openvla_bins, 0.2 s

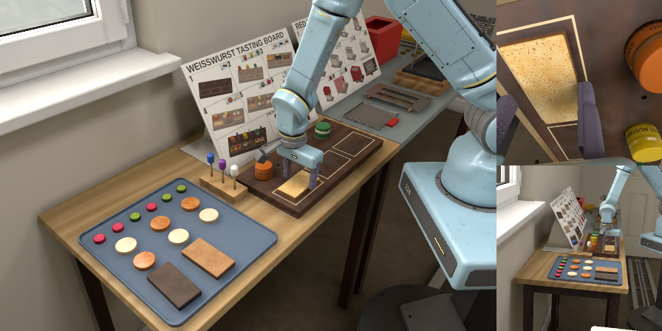R 100 18 1008, 0 82 57, -76 -37 53, 62. Camera 647, 0 -82 -57

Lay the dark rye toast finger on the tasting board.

112 127 104 128 107 114 220
